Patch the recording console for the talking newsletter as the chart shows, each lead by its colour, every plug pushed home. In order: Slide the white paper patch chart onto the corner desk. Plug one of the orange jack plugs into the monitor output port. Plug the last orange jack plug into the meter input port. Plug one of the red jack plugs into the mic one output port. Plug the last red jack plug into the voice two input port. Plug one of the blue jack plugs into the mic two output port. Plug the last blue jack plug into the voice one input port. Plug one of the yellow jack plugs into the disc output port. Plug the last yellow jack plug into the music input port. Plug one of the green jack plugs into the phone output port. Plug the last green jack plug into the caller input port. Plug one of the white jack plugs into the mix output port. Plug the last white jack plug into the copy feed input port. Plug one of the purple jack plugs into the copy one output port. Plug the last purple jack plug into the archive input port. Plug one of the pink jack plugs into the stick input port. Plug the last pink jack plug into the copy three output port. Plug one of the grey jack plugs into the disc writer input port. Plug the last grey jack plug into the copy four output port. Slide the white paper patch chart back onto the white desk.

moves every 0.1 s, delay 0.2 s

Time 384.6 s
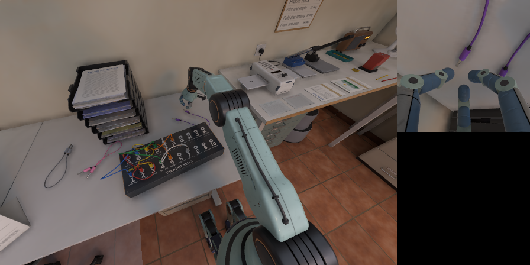C552 R479646424473594522436500423019t500471647i510506647m490506647e523569329

hold
Rm501500500
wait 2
R500517499501500500500
R500534497501499501500
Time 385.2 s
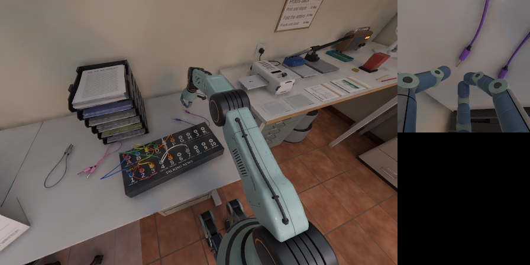C552 R479646424473594522436500423016t500470646i507504647m492504647e523569329

R497541499
R495538502
R496522502501500500500
hold
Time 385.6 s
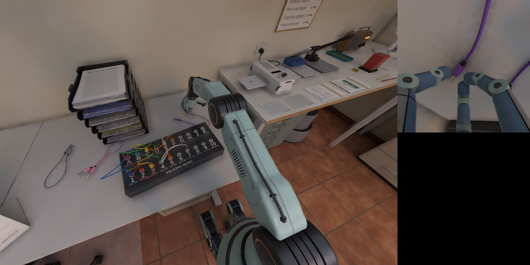C552 R478662424472593523437500422016t500470646i507504647m492504647e522577331

Ri503501501
Ri505502502
Rt500504500i498499501m505498499
R500504500
Rt500504500
